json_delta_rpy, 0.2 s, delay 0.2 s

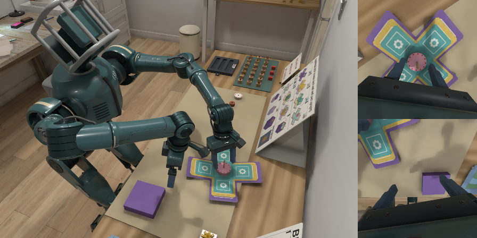R 465 -158 120, -15 -4 -99, 26 -96 0, 110. L 603 -13 54, 15 -14 -98, -70 -71 0, 61. Base. Camera 724 -663 837, -31 69 -66, 92 39 -3

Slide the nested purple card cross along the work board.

{"right": {"position": {"x": 8.7, "y": 40.3, "z": -17.7}}, "left": {"position": {"x": -5.4, "y": 42.8, "z": 12.5}, "rotation": {"roll": -0.9, "pitch": -1.0, "yaw": 0.0}, "grip": 0.52}}
